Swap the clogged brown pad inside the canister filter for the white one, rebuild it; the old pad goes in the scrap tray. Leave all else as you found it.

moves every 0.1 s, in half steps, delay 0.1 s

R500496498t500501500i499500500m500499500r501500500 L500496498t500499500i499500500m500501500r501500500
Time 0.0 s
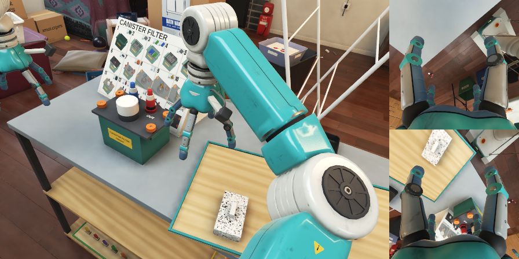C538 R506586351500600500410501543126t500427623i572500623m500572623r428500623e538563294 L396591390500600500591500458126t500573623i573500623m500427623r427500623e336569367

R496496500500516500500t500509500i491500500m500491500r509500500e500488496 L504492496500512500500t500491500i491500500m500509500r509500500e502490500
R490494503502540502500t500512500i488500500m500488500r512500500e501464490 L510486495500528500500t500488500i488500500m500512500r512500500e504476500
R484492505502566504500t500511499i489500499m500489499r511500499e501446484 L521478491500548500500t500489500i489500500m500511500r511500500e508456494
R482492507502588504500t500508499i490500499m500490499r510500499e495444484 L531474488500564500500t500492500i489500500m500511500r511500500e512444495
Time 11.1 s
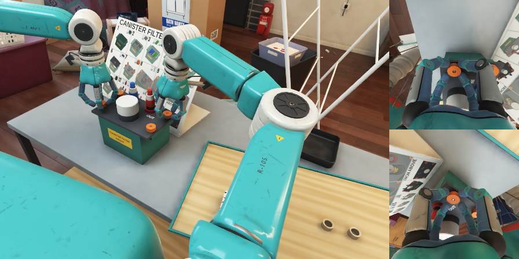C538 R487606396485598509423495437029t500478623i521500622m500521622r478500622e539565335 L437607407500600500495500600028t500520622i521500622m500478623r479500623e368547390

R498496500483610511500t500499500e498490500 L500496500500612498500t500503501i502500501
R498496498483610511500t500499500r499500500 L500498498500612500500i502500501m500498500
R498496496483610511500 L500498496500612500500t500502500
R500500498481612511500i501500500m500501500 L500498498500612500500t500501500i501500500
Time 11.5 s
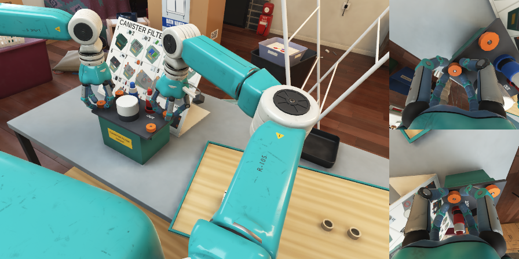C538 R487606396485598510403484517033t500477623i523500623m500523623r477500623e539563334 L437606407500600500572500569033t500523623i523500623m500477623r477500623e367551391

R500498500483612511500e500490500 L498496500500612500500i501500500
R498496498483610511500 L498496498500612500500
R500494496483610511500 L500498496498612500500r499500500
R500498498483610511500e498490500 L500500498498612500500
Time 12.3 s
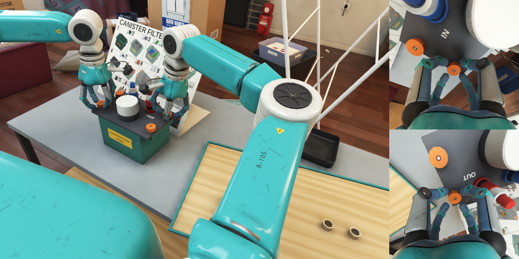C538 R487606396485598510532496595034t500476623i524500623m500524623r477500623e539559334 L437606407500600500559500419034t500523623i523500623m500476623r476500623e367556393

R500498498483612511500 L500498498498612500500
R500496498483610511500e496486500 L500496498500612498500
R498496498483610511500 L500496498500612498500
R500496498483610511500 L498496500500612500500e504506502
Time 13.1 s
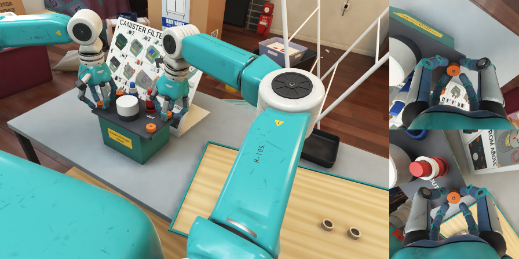C538 R487606396485598509589517457034t500476623i524500623m500524623r477500623e538554333 L437606407500600500413500451034t500523623i523500623m500476623r476500623e367561394

R500496498498522502500 L500498498500522500500
L500496498
R500498498500500500500
R498498500500498500500t500503500i496500500m500496500r503500500 L498496498500498500500t500497500i496500500m500504500r503500500
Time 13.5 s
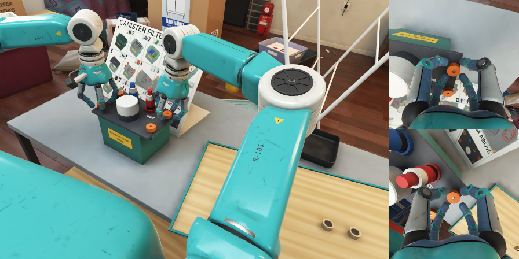C538 R487606396485598510584518448034t500476623i524500623m500524623r477500623e538553332 L437606407500600500409500460034t500523623i523500623m500476623r476500623e367562394

R496502500502490498500t500504500r504500500 L498498498500490500500t500496500i495500500r504500500
R496504502504478498500t500504500i495500500m500495500 L500498498500478500500t500496500m500505500
R496502500504466496500t500504500i495500500m500495500r504500500 L500498498500466500500t500496500i496500500m500505500r504500500
R498498500506454494500t500501499i498500499m500498499r502500499 L500496498500452500500r504500500e502488498
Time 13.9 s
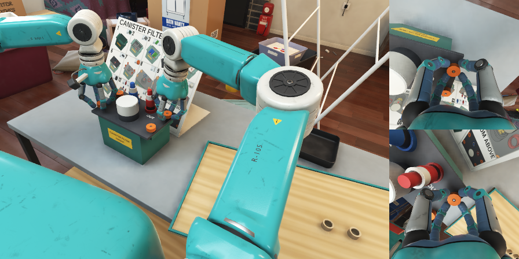C538 R486607397485598509591517462025t500481623i519500623m500519623r480500623e537554333 L437607407500600500416500446025t500519623i519500623m500481623r480500623e367562394

R498496498512428493500t500504498i493500497m500493497r507500497 L498496498500426500500t500498499i496500498m500504498r503500499
R498496498517404491500t500507497i489500495m500488494r511500495 L498496498502402500500t500495498i491500496m500509496r508500497
R500496500517394491500t500508497i488500494m500487494r511500495e502510502 L498498500502394500500t500494496i489500494m500512494r510500495
R498496498517392489500 L498496500500392500500t500494497i489500495r510500495
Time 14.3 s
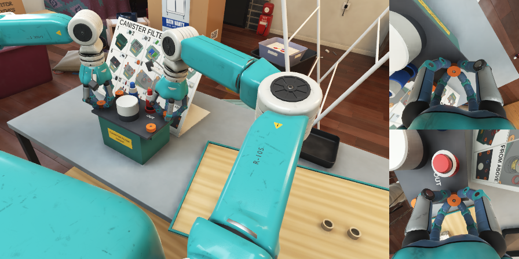C538 R486607397485598509595512528021t500483622i517500622m500517622r483500622e538557333 L437607407500600500468500405021t500517622i517500622m500482623r482500622e367559393

R498496498517392489500 L498496498500390500500t500494497i488500494m500512494r510500495
R500496500517390489500 L498496498500390500500
R500496500517392489500e500508502 L496494498500390500500m500511495e500482496
R498496500519392489500 L496494498500390500500
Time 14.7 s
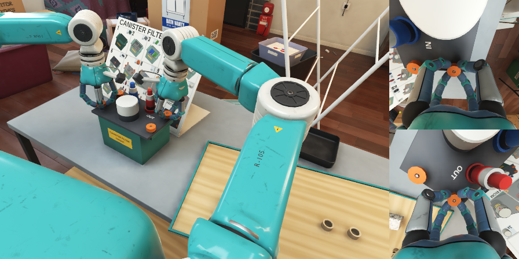C538 R486607397485599509544499590020t500484622i517500622m500517622r483500621e538559334 L437607407500600500549500413021t500517622i517500622m500483622r483500622e367557393

R498496500519392489500 L496494498500390500500
R500496498517392489500e502508500 L498494498500390500500
R500496498517390491500 L498496498500390502500
R498496498517392491500 L498494498502390502500
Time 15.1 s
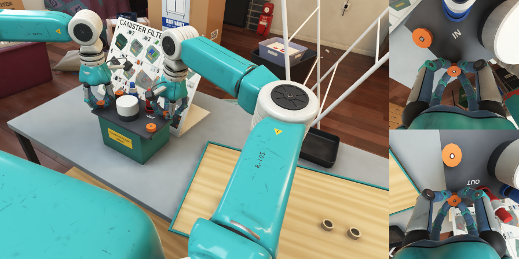C538 R486607397485599509463486592020t500484621i517500622m500518623r483500621e538561334 L437607407500600499597500477021t500517622i517500622m500483622r483500622e367554392

R498496498519392489500e500506500 L498494498502390500500
R498496498519392489500 L496494498502390500500
R498496500519392489500 L496494498500390500500e500480494
R498496500517392491500 L498494498500390500500
